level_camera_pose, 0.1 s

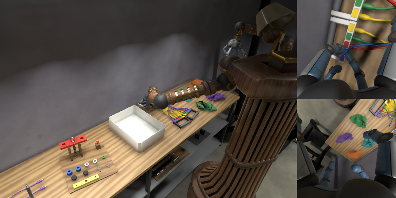R 794 644 1750, 0 100 0, -69 0 72, 163, tips 0 -148 155, 79 1 179, 0 35 132, -80 0 179. L 58 1130 1646, -10 88 46, 98 0 21, 163, tips 0 149 155, 19 2 180, 0 -34 132, -8 -1 173. Base. Camera 1170, 3 54 84, 100 -5 0
R699661687500600500431500572163t500500500i500500500m500500500r500500500 L514782662490588546598500521163t500500500i500500500m500500500r500500500 B500500500

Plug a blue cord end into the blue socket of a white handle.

Ri501501500 Li485498493m500501500r504501498
